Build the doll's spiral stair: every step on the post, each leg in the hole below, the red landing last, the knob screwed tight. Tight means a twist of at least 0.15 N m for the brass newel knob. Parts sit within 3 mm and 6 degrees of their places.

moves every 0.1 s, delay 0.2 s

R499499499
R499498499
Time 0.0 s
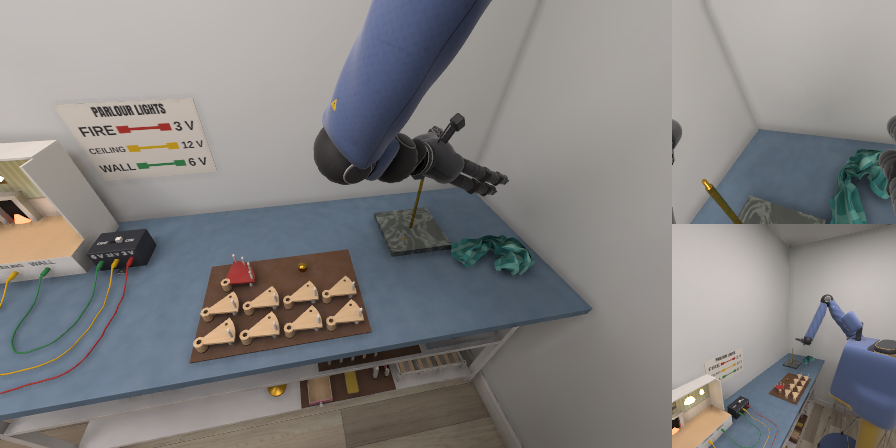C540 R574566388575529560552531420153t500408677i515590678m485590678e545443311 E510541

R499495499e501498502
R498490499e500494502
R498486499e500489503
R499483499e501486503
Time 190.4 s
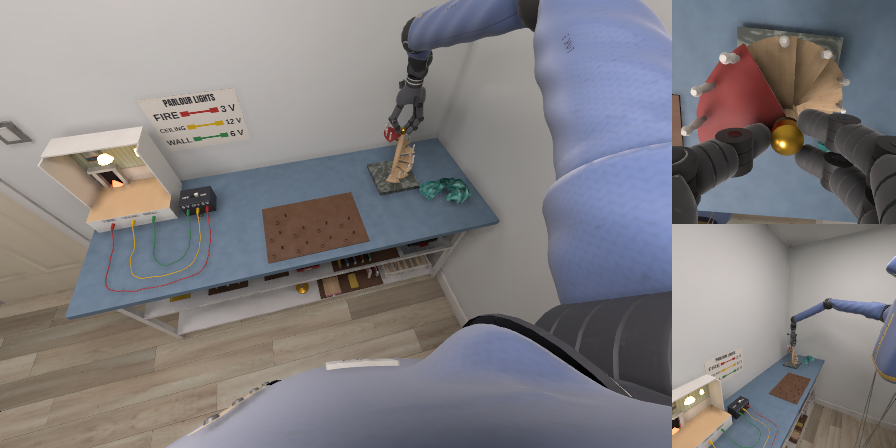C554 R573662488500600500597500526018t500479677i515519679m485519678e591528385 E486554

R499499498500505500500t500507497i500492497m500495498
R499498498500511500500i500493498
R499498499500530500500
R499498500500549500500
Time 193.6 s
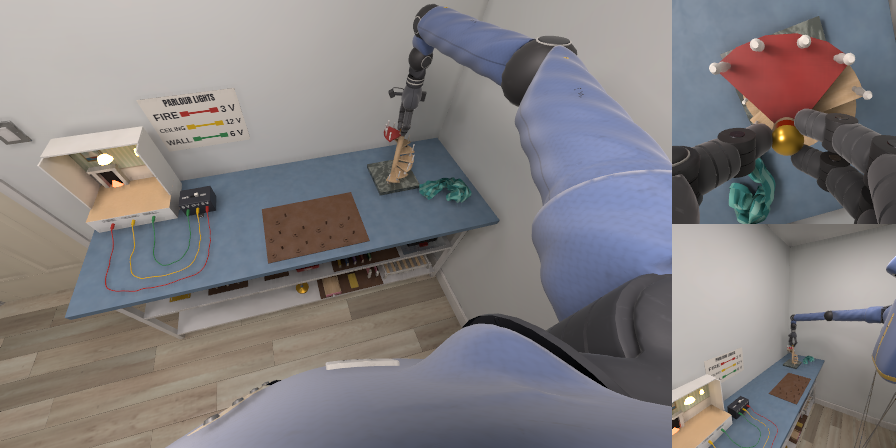C554 R573662487500600500534500594014t500481677i515517678m485517678e600560383 E486554

R497498499500527500500
R498497499501510500500
hold
hold
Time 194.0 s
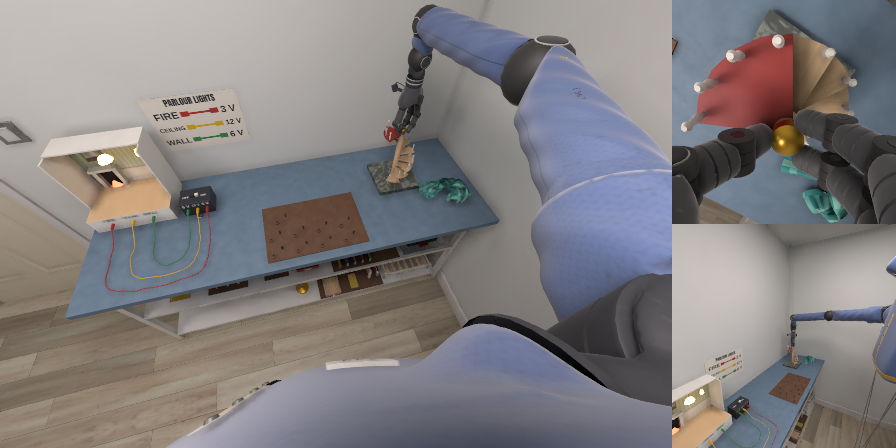C554 R573662487500600499576500565014t500481676i515517678m485517678e599560384 E486554

R499498498500500500500
hold
hold
hold
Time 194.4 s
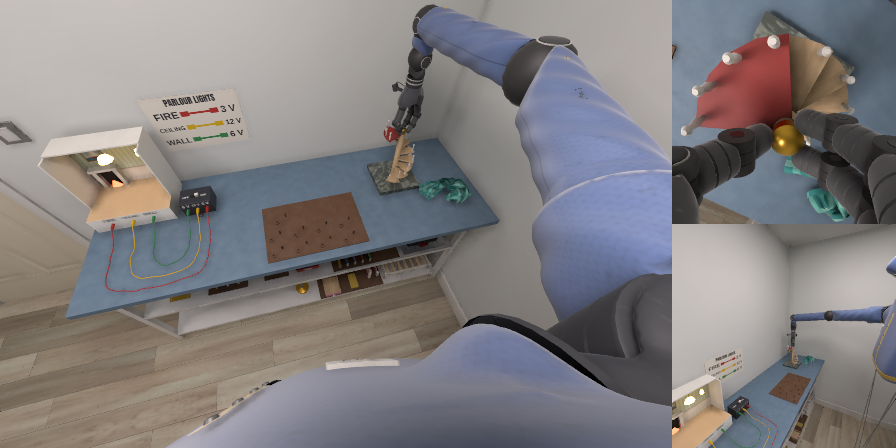C554 R573662487500600500576500565014t500481676i515517678m485517678e599560383 E486554

R498498498500499500500t500507497i500494497m500496498
R498498498500497500500t500503499i500498499m500498499
R498498499500494500500t500499500i500501500m500501500e488496503
R498498499500489500500t500498500i500502500m500502500
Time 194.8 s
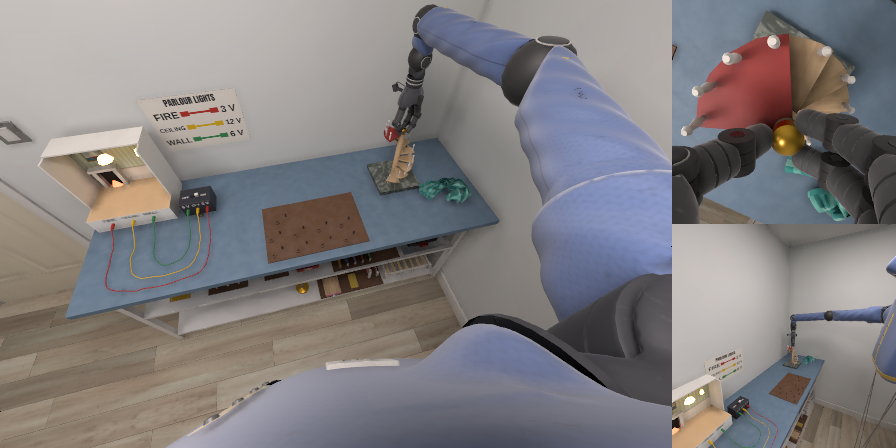C554 R573662487500600500576500565015t500481676i515518678m485517678e599560383 E486554

R498497498501474500500t500497500i500503500m500503500
R499498498501458500500t500496500i500504500m500504500e493494503
R500498497500449500500t500496500i500504500m500504500
R500497497500448500500m500504500
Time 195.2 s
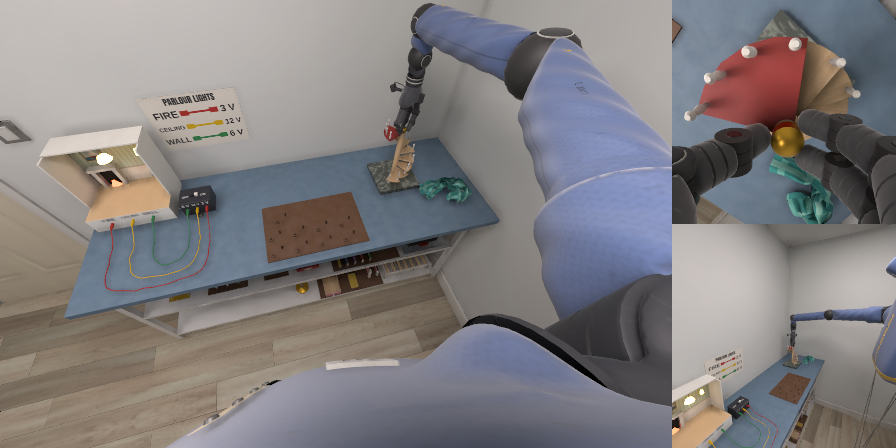C554 R573662487500600500549500587022t500477677i515521678m485521678e600556383 E486554

R501498497500448500500m500502500
R501498498500448500500e489494504
R501498498500448500500
R500497499500448500500
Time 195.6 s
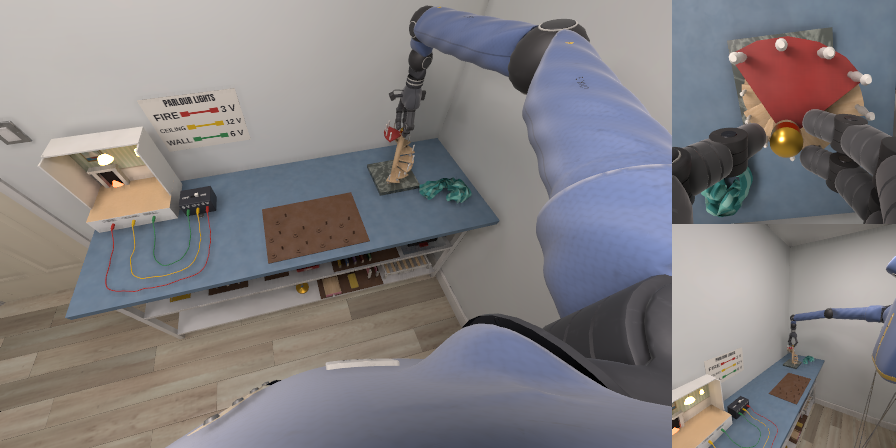C554 R573662487500600500476500597027t500474677i515524678m485524678e599552384 E486554

R500496499500447500500
R500499498500447500500e486492505
R500499498500446500500
R500497499501446500500
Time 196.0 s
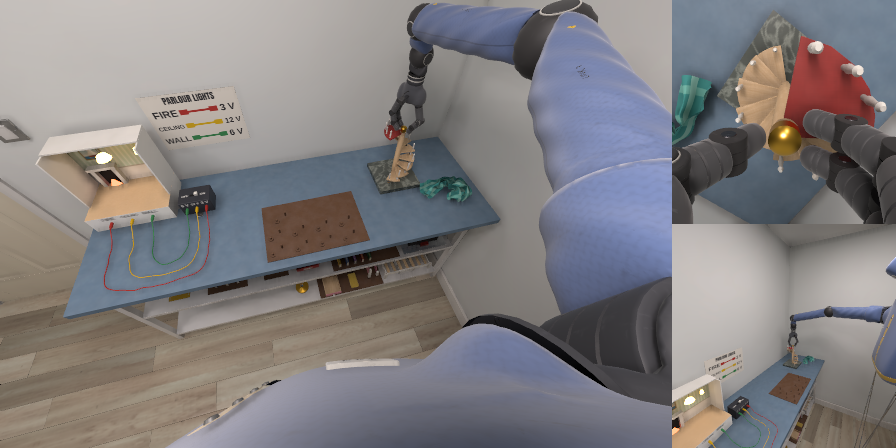C554 R573661487500600499416500554027t500474677i515524678m485524678e598546384 E486554

R500498499501446500500
R500498499500450500500
R499498499500454500500
R499498499500454500500
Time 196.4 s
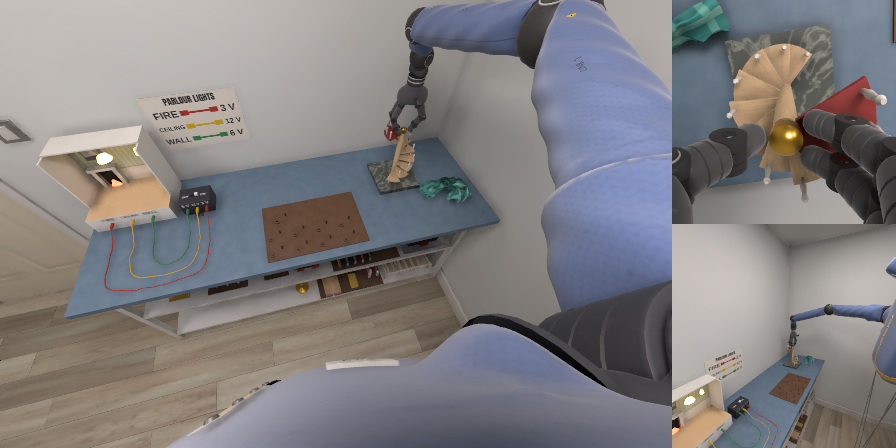C554 R574661488500600500402500480027t500474677i515524678m485524678e597541384 E486554

R499497499500449500500
R498498498500445500500
R498498498501443500500
R498497498501443500500
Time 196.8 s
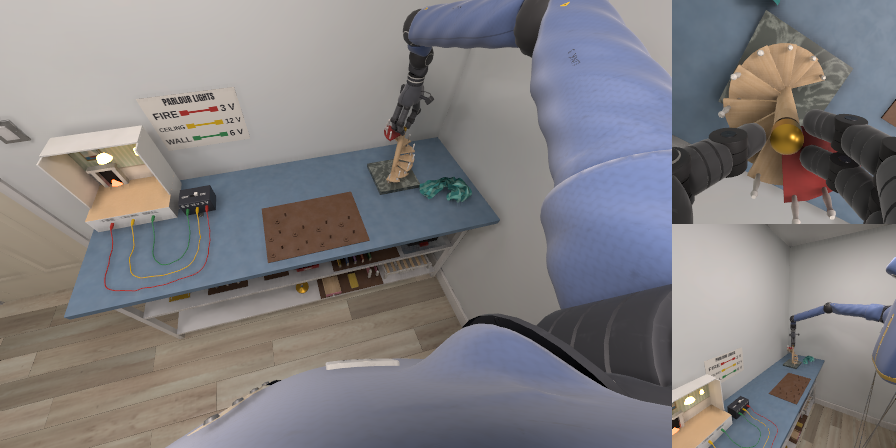C554 R573661488500600499440499420027t500474677i515524678m485524678e594537385 E486554

R498498498500443500500e482490504
R498498498500444500500
R498498498500447500500
R499498498501449501500
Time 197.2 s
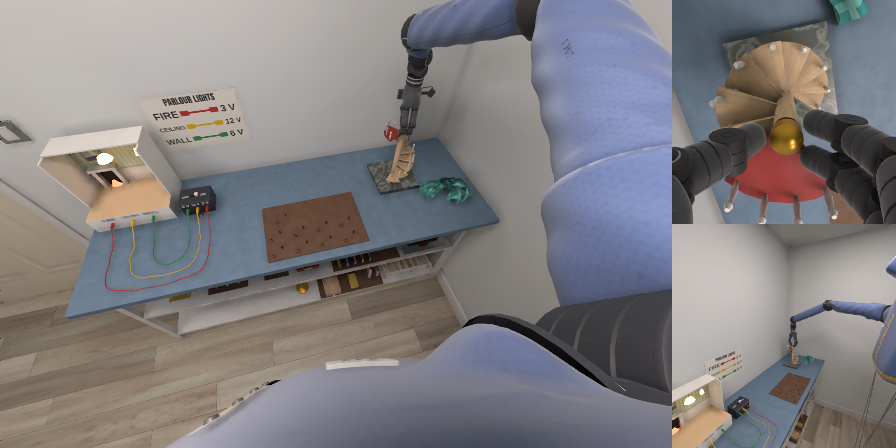C554 R573662488500600499517499401027t500474677i515524678m485524678e590530385 E486554

R499498497501450501500
R500498497500451500500
R499498497500451500500
R498498498500451500500
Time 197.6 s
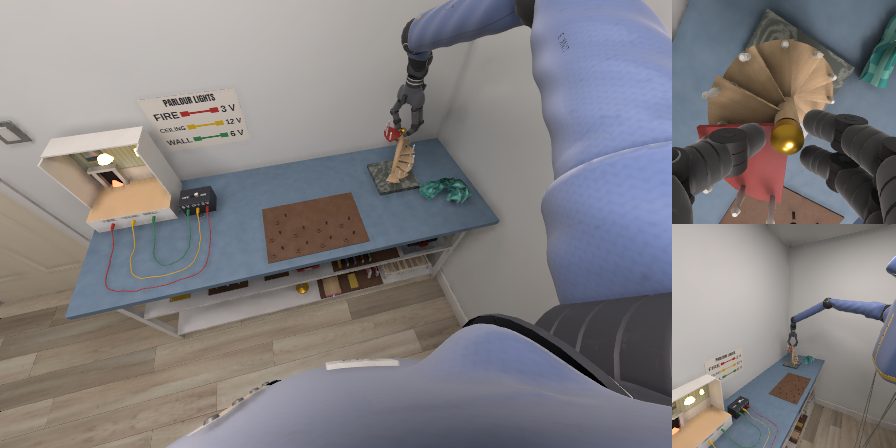C554 R573662488500600500578500438027t500474677i515524678m485524678e589527385 E486554

R499498497501450500500
R499498497500450500500
R500498497500456500500
R499498497500474500500
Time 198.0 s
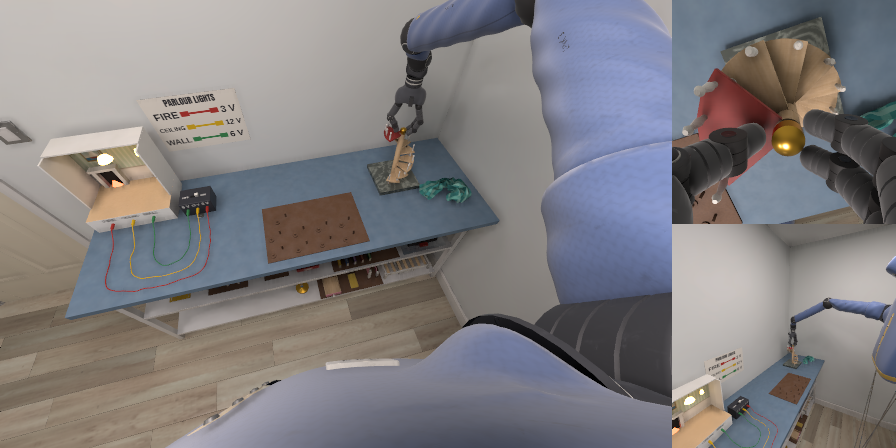C554 R573662488500600500600500505027t500474677i515524678m485524678e589527385 E486554

hold
hold
Rt500502500i500498500m500499500e497515503
R499498499500501501500t500510500i500495500m500491500
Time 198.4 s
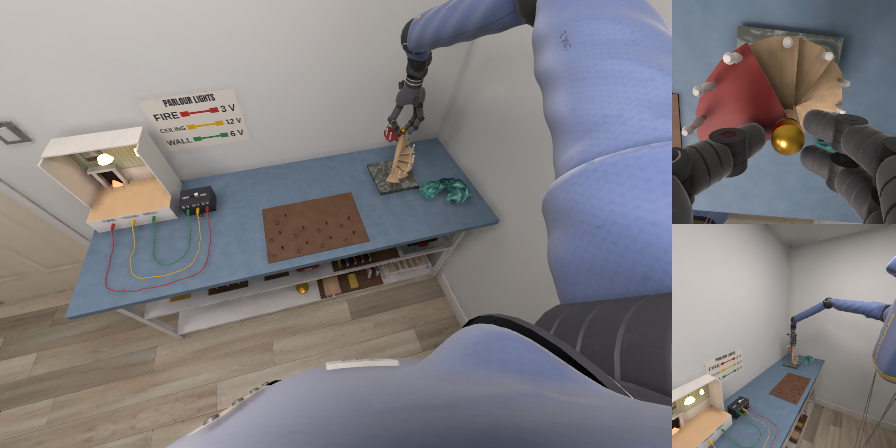C554 R572662487500600500596500527027t500474677i515524678m485524678e589527385 E486554

Rt500510500i500495500m500490500
R499498498500502500500t500505500i500495500m500495500
Rt500499500i500494500m500501500
R499499498500503500500t500505498i500497499m500496499
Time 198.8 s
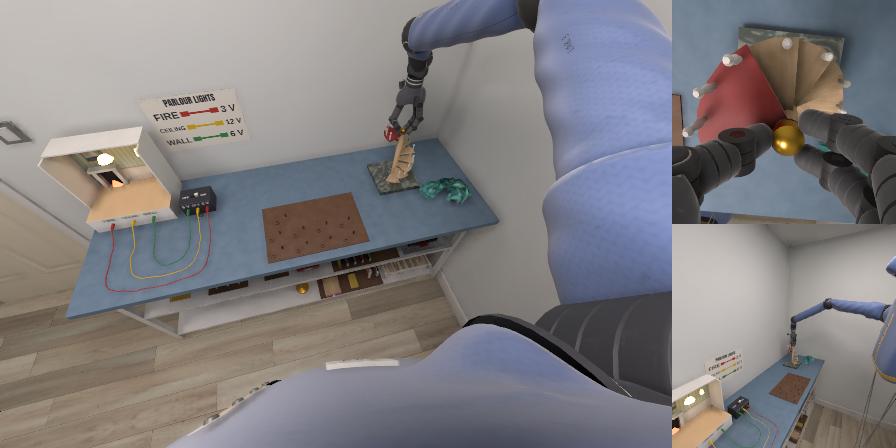C554 R572662488499600500596501526017t500480677i515520678m485519679e591528385 E486554

R499499498500506500500t500510496i500494497m500492497
R499499498500512500500t500513495i500493496m500490496
R499498499500530500500
R499498500500549500500m500491497
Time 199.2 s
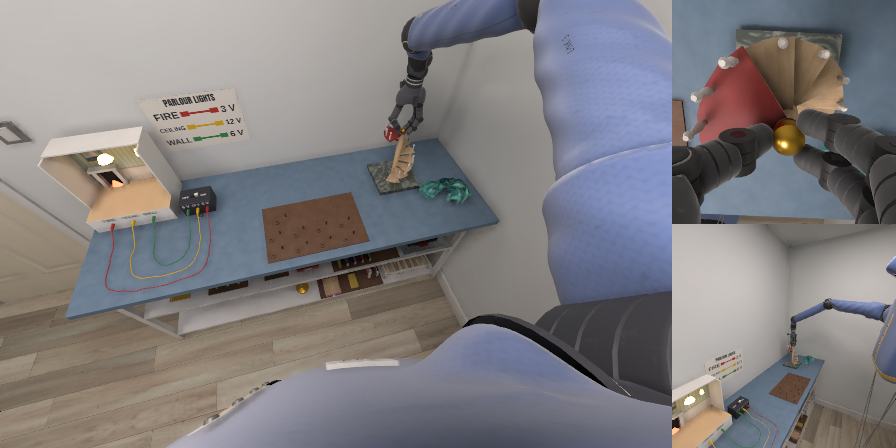C554 R572662488500600500599500517015t500481677i515519678m485518678e591529385 E486554

R500498500500558500500i500492498
R500498499500559500500t500514495i500490497m500489496
R500498499499558500500t500515494i500489496m500487496
R500498499499558500500
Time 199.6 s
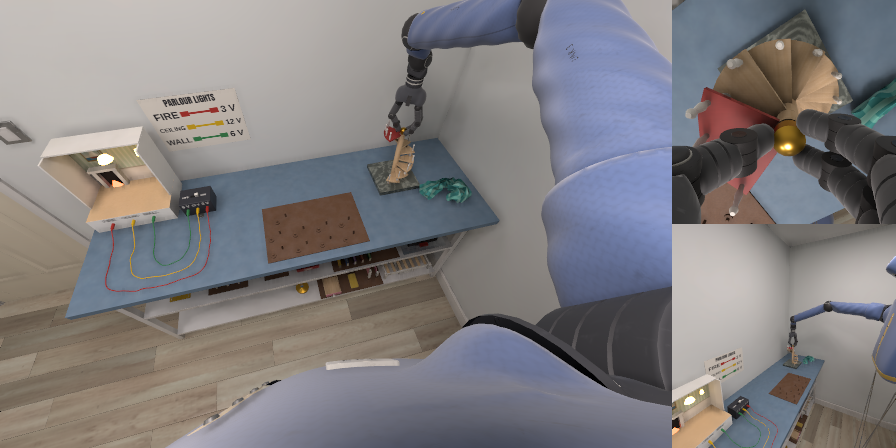C554 R572662488499600500583501444014t500482676i515519678m485518678e595537385 E486554

R500498498500558500500
R500498498500556499500
R500498497499556500500
R499498497499556500500
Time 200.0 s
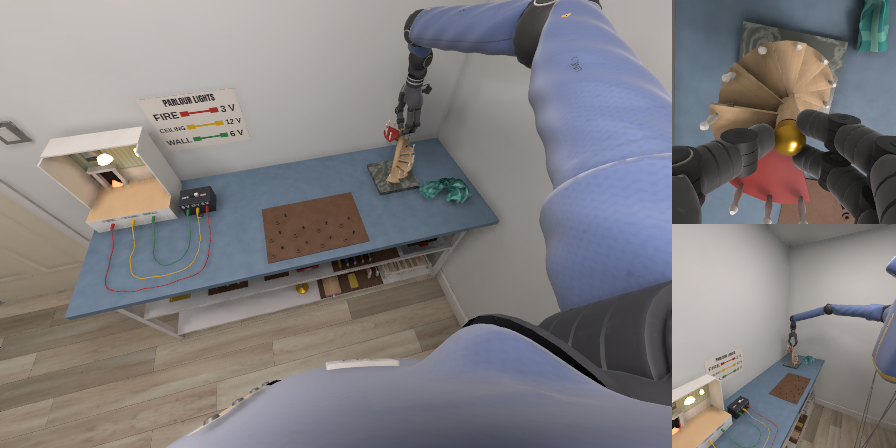C554 R573662489499600500515500401014t500482677i515519678m485518678e597544384 E486554

R499498497500556500500
R499498497500555499500
R499498496499553500500
R498498496499553500500
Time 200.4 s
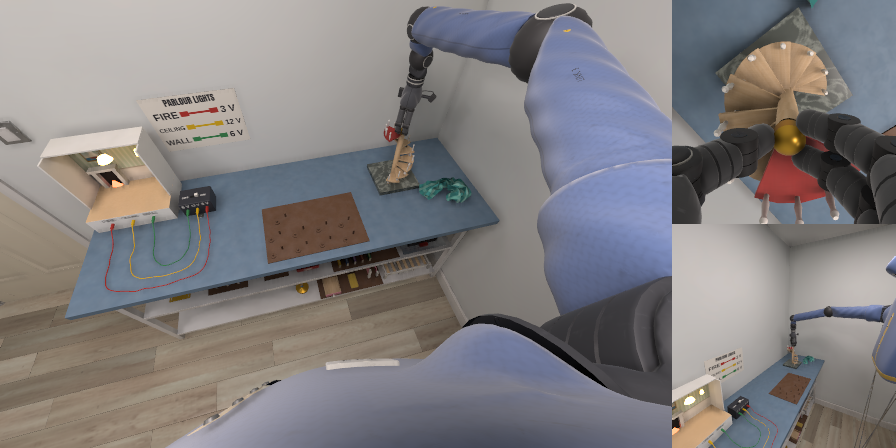C554 R573662488500600500440500420014t500482677i515518678m485517678e598550384 E486554

R498498497500553500500e491512503
R498498496500553500500
R497497496500552500500
R497498497499551500500
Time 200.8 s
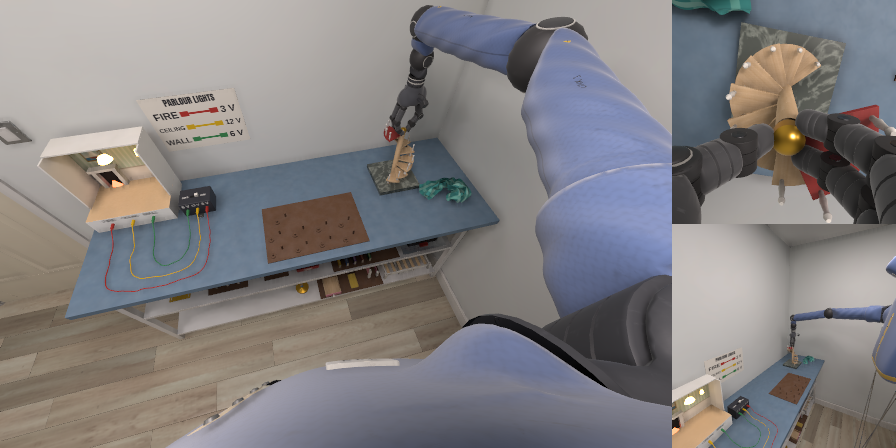C554 R574662488500600500403500475014t500482677i515518678m485517678e599553384 E486554

R497498497499551500500
R496497497500551500500
R496498497500551500500
R496497498500551500500
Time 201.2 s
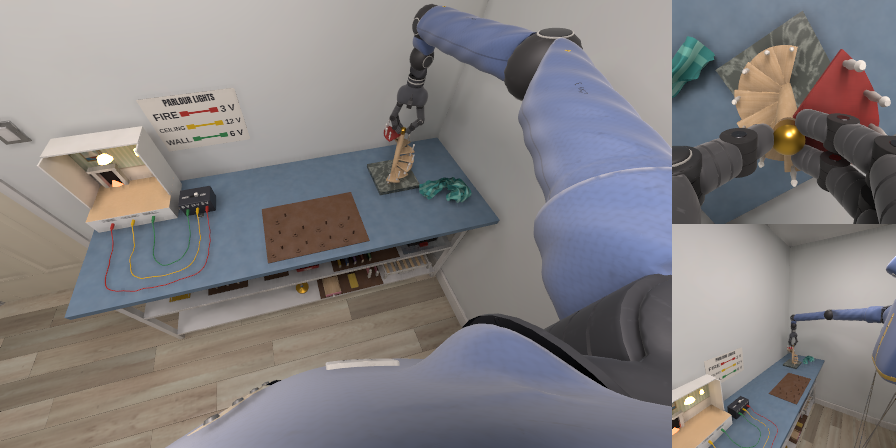C554 R574662487500600500416500554014t500482677i515518678m485517678e600558383 E486554

R496497498500551500500e488505503
R496498498500550500500e488500504
R499498498500496500500e489502503
Ri500493498e489505503
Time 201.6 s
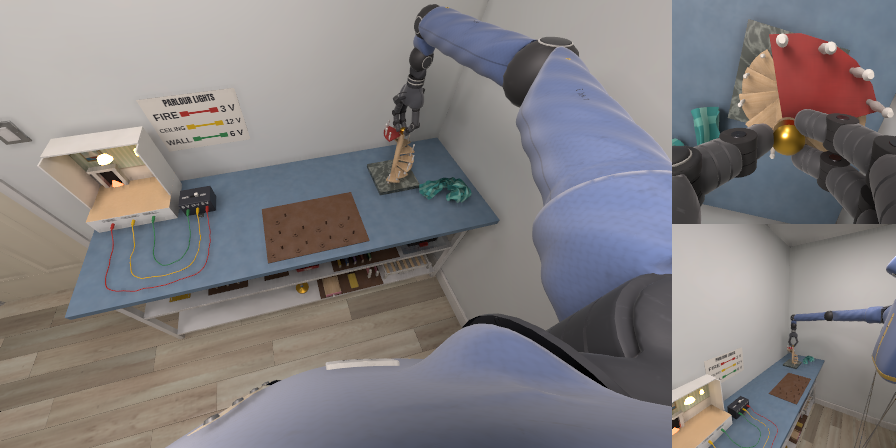C554 R573662487500600500473500596013t500481677i515516677m485517678e600560383 E486554

hold
hold
hold
hold
